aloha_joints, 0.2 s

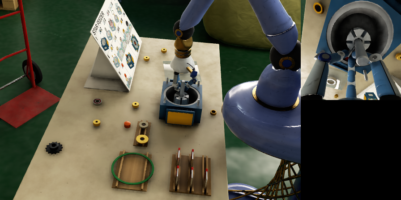R joints -1 29 -9 127 8 28 -27, 404 -50 75, -6 0 -100, 98 20 -6, 8, tips 0 -14 146, 8 6 143, -9 7 144. Torso joints 589. Base. Camera 167 1191 980, 22 -76 -61, -95 -31 4
[-0.009, 0.513, -0.165, 2.208, 0.146, 0.492, -0.469, 0.06, 0.000, -0.014, 0.146, 0.008, 0.006, 0.143, -0.009, 0.007, 0.144, 0.589, 0.000, 0.000, 0.000]

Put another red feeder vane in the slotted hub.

[-0.010, 0.500, -0.169, 2.209, 0.142, 0.504, -0.468, 0.08, 0.000, -0.016, 0.146, 0.010, 0.007, 0.144, -0.011, 0.008, 0.145, 0.589, 0.000, 0.000, 0.000]
